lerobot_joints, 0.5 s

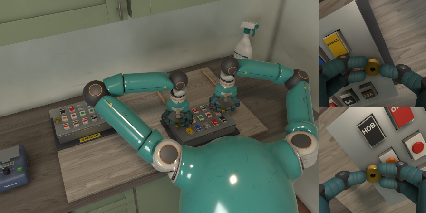R joints 121 48 -56 112 -73 106 -164, 398 -36 990, 0 0 -100, 18 98 0, 16, tips 0 -18 129, 12 14 129, -12 16 130. L joints 151 84 -90 138 -56 86 165, 320 172 992, 1 1 -100, 13 99 1, 17, tips 0 18 128, 12 -15 129, -12 -17 130. Torso joints 368. Base. Camera -562 257 1880, 75 -1 -66, -4 -100 -3
{"right_j1.pos": 121.3, "right_j2.pos": 47.6, "right_j3.pos": -56.4, "right_j4.pos": 111.9, "right_j5.pos": -72.6, "right_j6.pos": 106.1, "right_j7.pos": -164.1, "right_grip.pos": 12, "right_thumb_x.pos": 0.0, "right_thumb_y.pos": -17.6, "right_thumb_z.pos": 128.5, "right_index_x.pos": 11.5, "right_index_y.pos": 14.1, "right_index_z.pos": 129.2, "right_middle_x.pos": -11.5, "right_middle_y.pos": 16.4, "right_middle_z.pos": 130.0, "left_j1.pos": 150.6, "left_j2.pos": 83.9, "left_j3.pos": -89.5, "left_j4.pos": 137.8, "left_j5.pos": -56.0, "left_j6.pos": 85.7, "left_j7.pos": 165.2, "left_grip.pos": 13, "left_thumb_x.pos": 0.0, "left_thumb_y.pos": 18.0, "left_thumb_z.pos": 128.4, "left_index_x.pos": 11.5, "left_index_y.pos": -15.3, "left_index_z.pos": 129.4, "left_middle_x.pos": -11.5, "left_middle_y.pos": -16.7, "left_middle_z.pos": 130.0, "t1.pos": 367.7, "forward.pos": 0.0, "left.pos": 0.0, "turn_left.pos": 0.0}

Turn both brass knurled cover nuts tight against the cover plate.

{"right_j1.pos": 129.4, "right_j2.pos": 51.7, "right_j3.pos": -67.4, "right_j4.pos": 112.7, "right_j5.pos": -68.5, "right_j6.pos": 97.4, "right_j7.pos": -106.3, "right_grip.pos": 1, "right_thumb_x.pos": 0.0, "right_thumb_y.pos": -9.9, "right_thumb_z.pos": 125.9, "right_index_x.pos": 11.5, "right_index_y.pos": 9.4, "right_index_z.pos": 127.7, "right_middle_x.pos": -11.5, "right_middle_y.pos": 9.8, "right_middle_z.pos": 127.6, "left_j1.pos": 144.2, "left_j2.pos": 83.8, "left_j3.pos": -82.1, "left_j4.pos": 138.3, "left_j5.pos": -56.7, "left_j6.pos": 87.8, "left_j7.pos": 106.2, "left_grip.pos": 1, "left_thumb_x.pos": 0.0, "left_thumb_y.pos": 14.5, "left_thumb_z.pos": 127.8, "left_index_x.pos": 11.5, "left_index_y.pos": -14.6, "left_index_z.pos": 129.2, "left_middle_x.pos": -11.5, "left_middle_y.pos": -13.8, "left_middle_z.pos": 129.0, "t1.pos": 368.3, "forward.pos": 0.0, "left.pos": 0.0, "turn_left.pos": 0.0}
